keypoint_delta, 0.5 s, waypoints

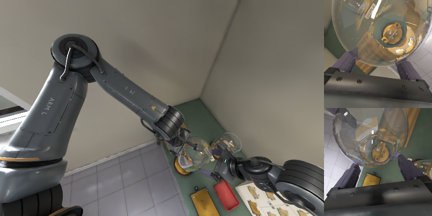R 208 545 96, -38 88 30, 63 1 78, 94. L 105 553 176, 33 94 11, -59 30 -75, 94. Base. Camera 879, 0 81 59, 100 0 0

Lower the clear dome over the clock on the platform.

R496581500499500505501498503 L501580499502498496506498493 B500500500
